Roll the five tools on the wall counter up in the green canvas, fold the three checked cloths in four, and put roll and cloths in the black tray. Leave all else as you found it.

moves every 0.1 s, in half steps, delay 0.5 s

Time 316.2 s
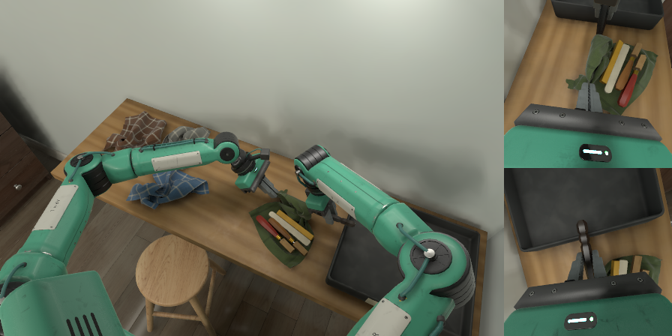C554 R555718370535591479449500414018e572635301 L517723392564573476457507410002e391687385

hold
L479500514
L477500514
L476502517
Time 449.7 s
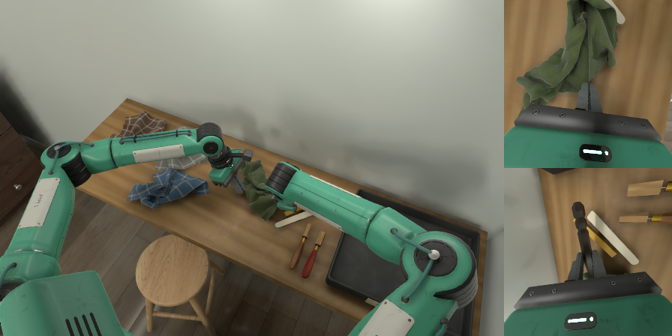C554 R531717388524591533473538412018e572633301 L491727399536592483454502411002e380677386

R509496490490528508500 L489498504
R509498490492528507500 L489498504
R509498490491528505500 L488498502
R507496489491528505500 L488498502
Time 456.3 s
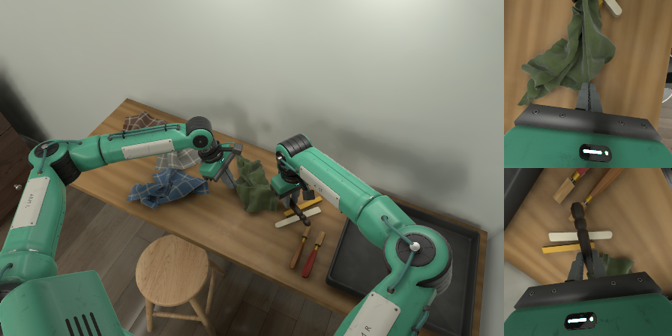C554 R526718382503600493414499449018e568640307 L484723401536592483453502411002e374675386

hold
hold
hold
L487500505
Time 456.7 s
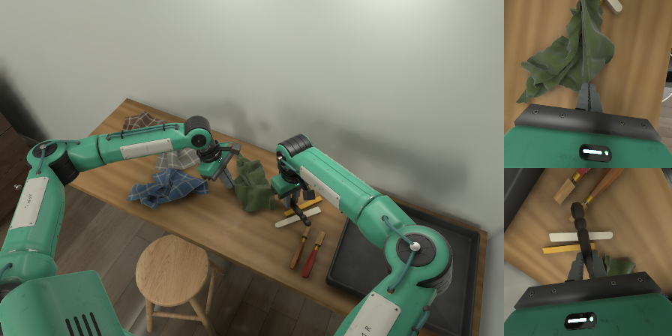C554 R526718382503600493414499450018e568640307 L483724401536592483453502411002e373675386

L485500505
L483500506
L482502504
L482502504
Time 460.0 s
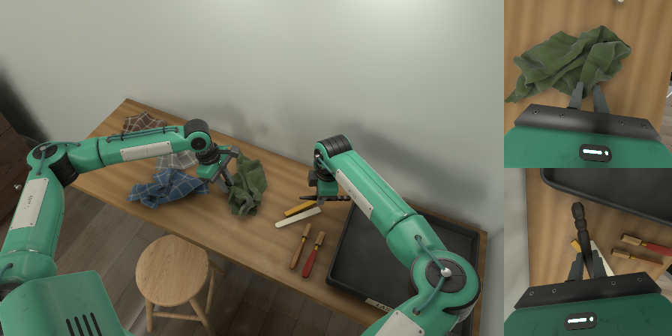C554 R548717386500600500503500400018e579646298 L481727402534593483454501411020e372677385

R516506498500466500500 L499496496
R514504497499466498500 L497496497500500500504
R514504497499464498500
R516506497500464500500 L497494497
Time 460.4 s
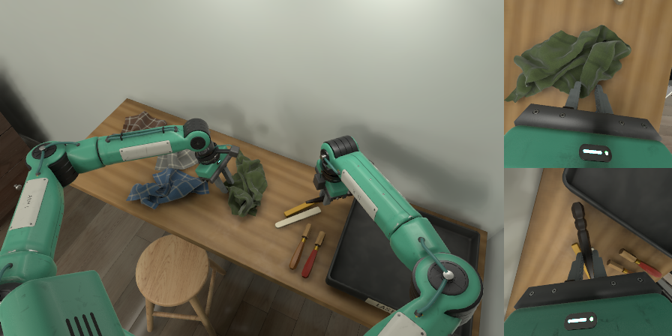C554 R552718386500600500532500405018e580648297 L481727402534592483454501411028e372676385

R516510497500466500500 L495490498
R516512497500466500500 L490482497
R514516497500466500500 L485470495e489482500
R516520497500466500500 L478458493
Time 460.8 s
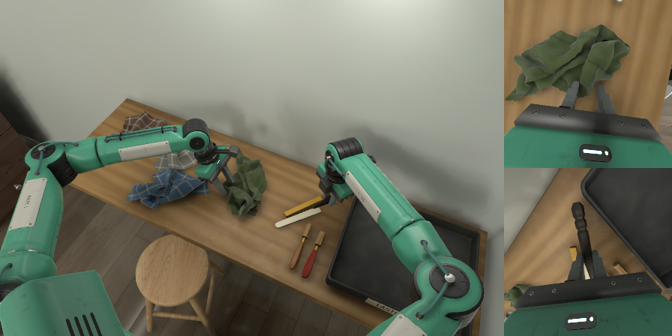C554 R555719386500600500552500415018e581649297 L480726402534593484454501411036e372676385

R514522497500464500500 L474452492
R509520497500466500500 L473452490
R506516498502472499500 L471456491499494504500
R501512497502482499500 L468464488498486507500
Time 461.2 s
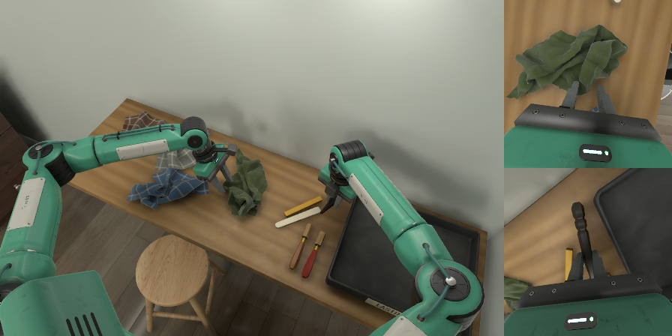C554 R559723386500600500574500433018e582652296 L479723401534592484454501411036e370674385

R501510497500490500500 L466466487498476511500
R499508498 L462470484498472513500
R499506498 L459470480496470514500
R499506498 L455472475496468514500
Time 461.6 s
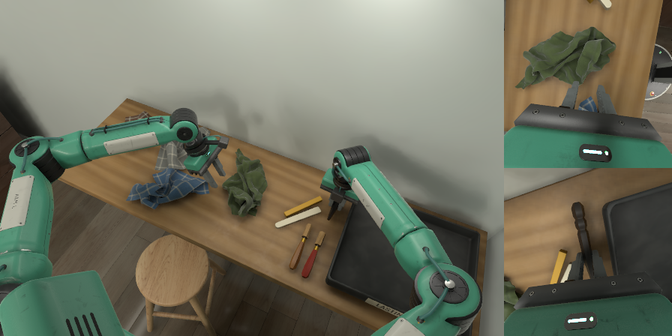C554 R561727386500600500587500451018e582655296 L474714400534593484454501411036e366671384

R499504498 L452474472497468516500
R499504498 L450476471497470516500e475476490
L451478470496472514500e473476488
R501502496 L457480473496476512500
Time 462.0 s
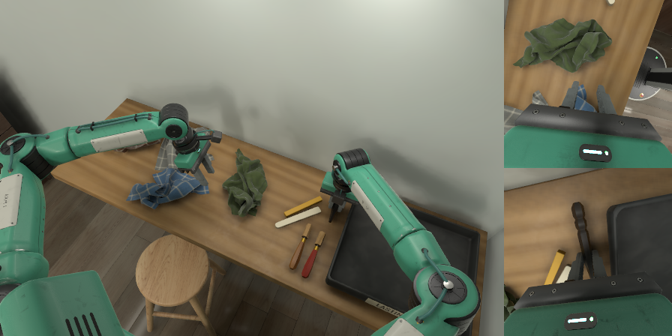C554 R561729386500600500590500456018e583656296 L466708397529595488470497405036e361667383

L467486480497482510500
R499502498 L476490485498486507500
hold
hold
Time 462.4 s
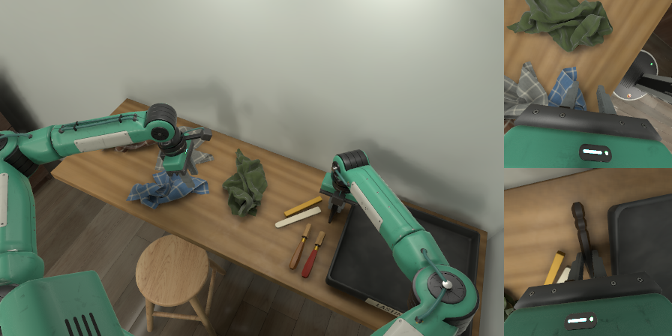C554 R561730386500600500590500456018e582657296 L456703392521597492493493400036e355662381

hold
hold
R501500497498500501508
hold
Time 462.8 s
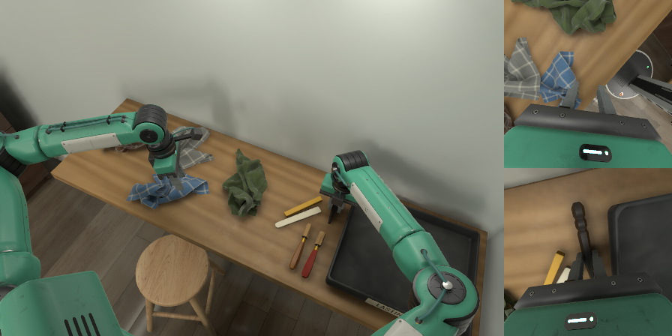C554 R561731386500600500590500456018e583657296 L450700388516598493507491401036e350659378

R499500498500500500514
L499498496
hold
hold
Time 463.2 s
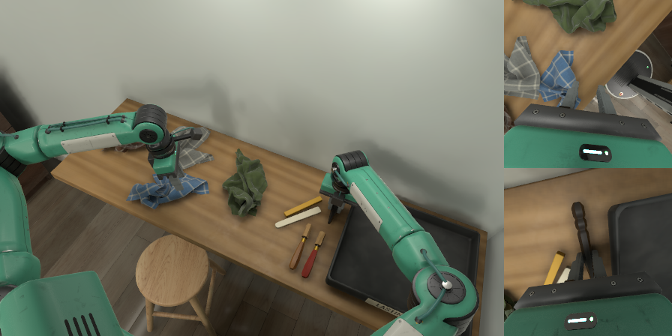C554 R561731386500600500590500456018e582657296 L450700388516598492507491401036e350659378

hold
R501486497 L488496491
R499474496500500500503 L474492481
R497460497 L458488472
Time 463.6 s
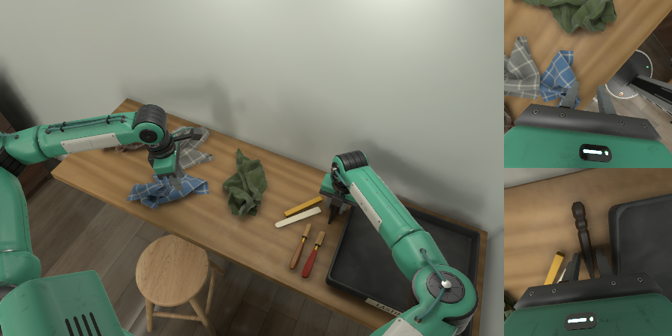C554 R561731386500600500590500456032e582657296 L450700388516598492506491401036e350659378

R494454496 L452486466
R494452496500508500500 L455486469
R491454493500518500500 L464490475
R485458488500524500500e497476499 L469492479
R480460484501528502500e500474494 L474492480
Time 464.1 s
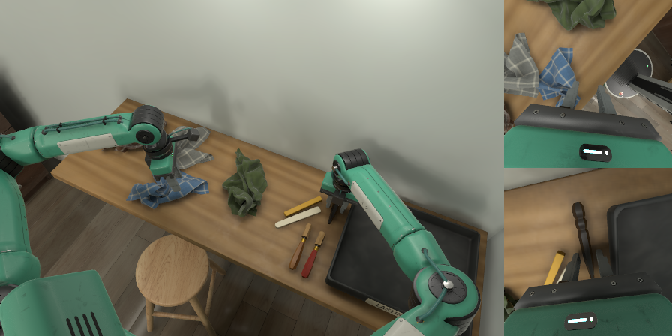C554 R561728386500600500590500456035e583655296 L446699386516598492506491401036e345659376

R473460478501530502500e501472491 L474490481
R465462472500530500500e502474489 L477492483
R458464466500530500500 L480494484
R454464465500528500500 L483494487
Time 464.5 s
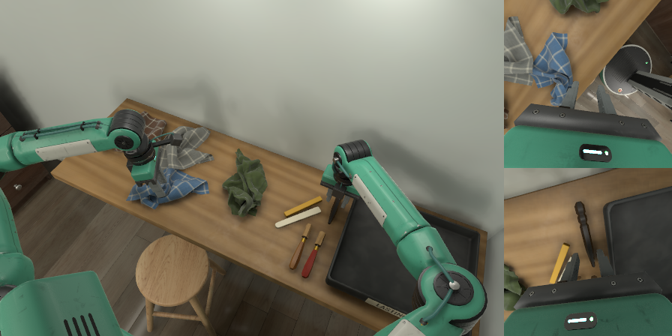C554 R560719385501600500587500451035e583652295 L438697381516598493507492401036e338659372

R454470465500526500500 L488496489
R456476467500524500500 L494496494
R467484471501518502500
R476488481501512502500
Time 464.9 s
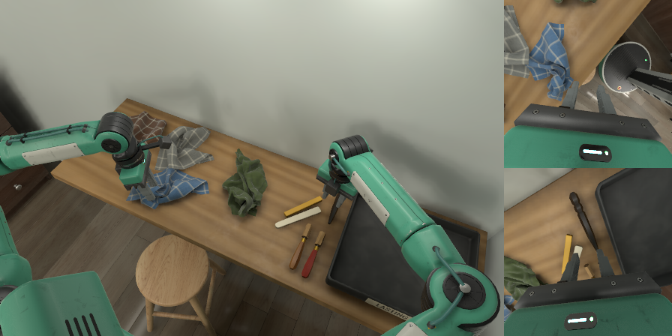C554 R554712381500600500575500434035e583645292 L433696378516598493506491401036e333659368

R488492489 L501498497
hold
hold
hold
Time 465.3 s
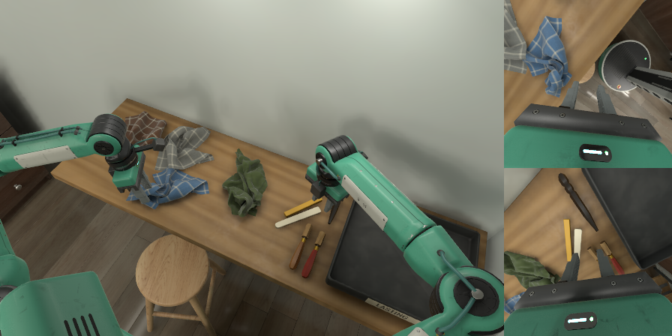C554 R544705373501600500559500420035e585640289 L430695376516598492506491401036e331659366

hold
R480500498502496499503
R458500502502492499500
R432500505503488497500
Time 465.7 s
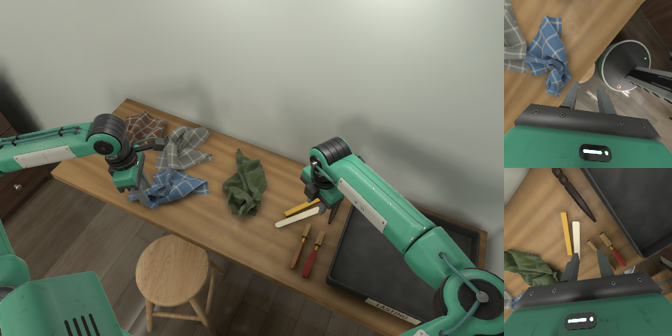C554 R542704372500600500556500417035e585640289 L430695376516598492506491401036e331659366

R417502506505484496500e465490540
R409506506505482496500
R412508508506482498500
R416510508506482498503
R418514508507482495500
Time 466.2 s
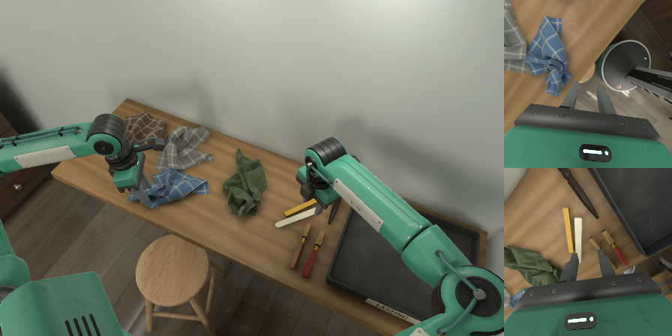C554 R538704372500600501559501419038e583640291 L430695376516598492506491401036e331659366

R420526507507482495500
R424536506507484495500
R434542504506486498500e458512538
R444542505506488498500e461516535
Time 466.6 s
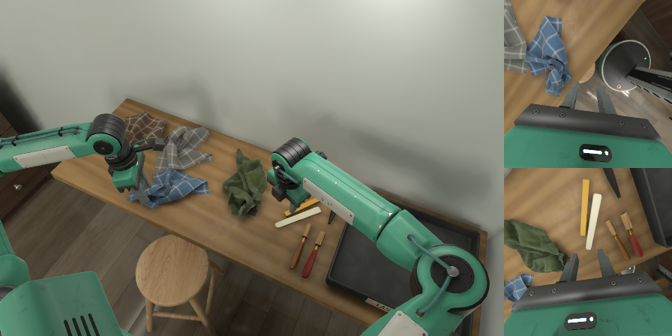C554 R520706374503600504568501427038e576638299 L430695376516598492506491401036e331659366

R461536503504492499500e471520527 L501498496
R473526501504494499500
R487512500
hold
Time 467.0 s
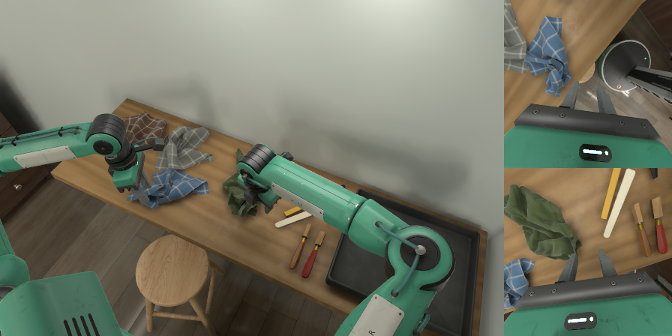C554 R503711376505599509577502436041e567640308 L430695376516598492506491401036e331659366

R501498497500500500500
hold
R501500497
R499506498
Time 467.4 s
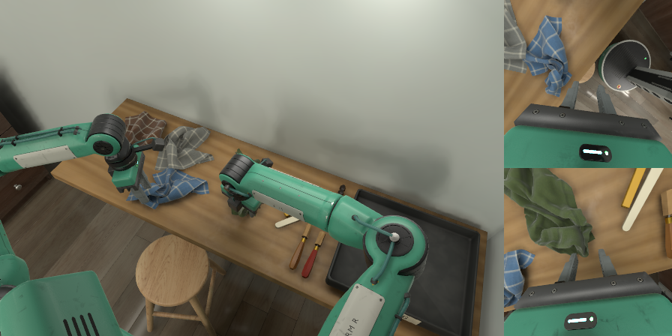C554 R493719377506599512581502441041e561642313 L430695376516598492506491401036e331659366

R499514496
R497524497
R497532499
R496532499
R496528499
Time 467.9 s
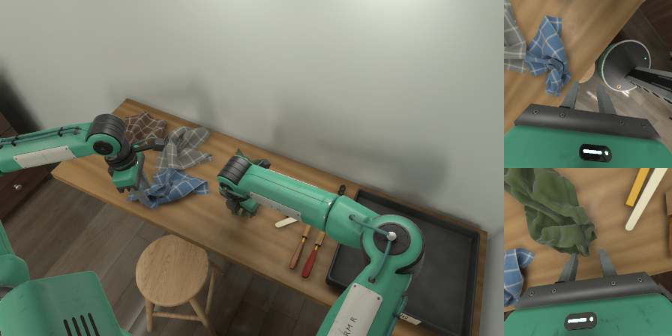C554 R493720377506599513581502442041e560643314 L430695376516598492506491401036e331659366

R497522499
R499514498
hold
hold
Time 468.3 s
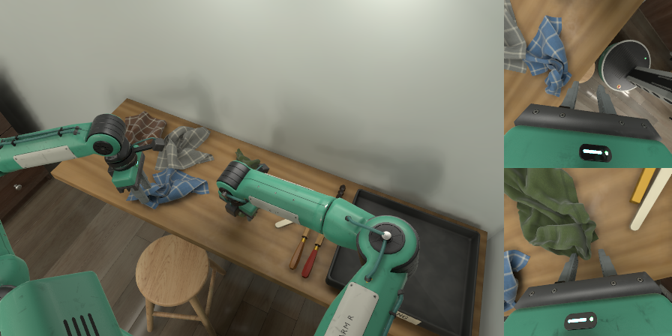C554 R492727377506599512581502442041e559646315 L430695376516598492506491401036e331659366

hold
R501498496500500500495
hold
R501498497500500500495
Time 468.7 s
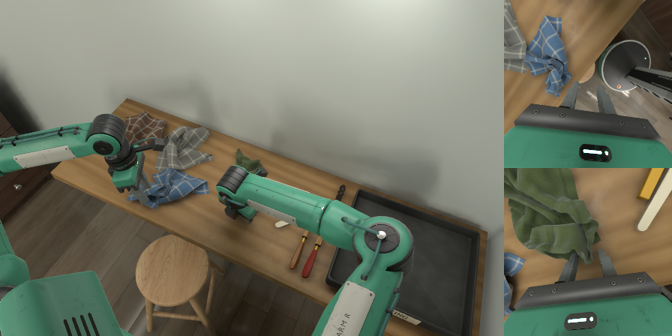C554 R491730378506599513581502442041e559648316 L430695376516598492506491401036e331659366

hold
R501498497500500500495
hold
R501500497500500500495
hold
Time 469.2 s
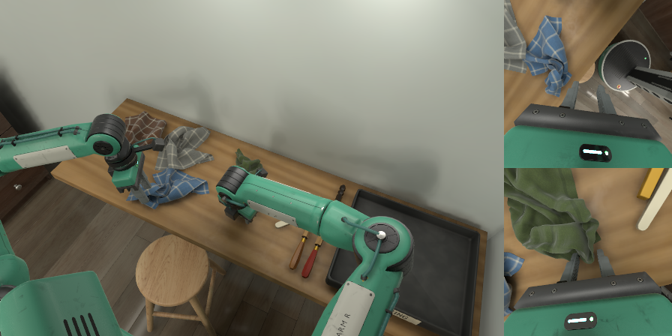C554 R491730377506599512581502442031e559648316 L430695376516598492506491401036e331659366

R499498498500500500495
hold
R501498497500500500495
R501498497
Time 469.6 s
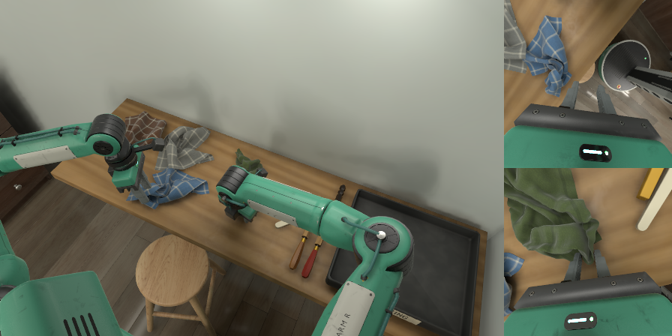C554 R491730377506599512581502442021e559648316 L430695376516598492506491401036e331659366

R501498497500500500497
hold
R501498497500500500497
hold
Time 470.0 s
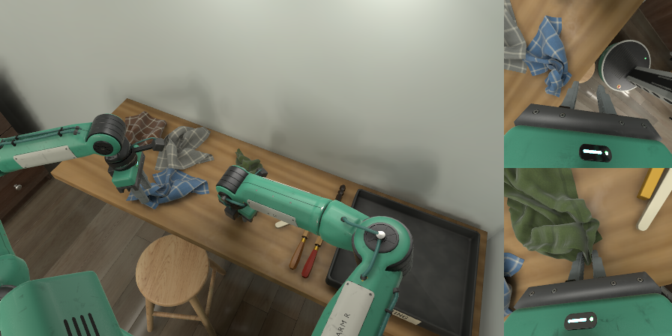C554 R491730377506599512581502442016e559649316 L430695376516598492506491401036e331659366

hold
hold
hold
R499498498503500501504
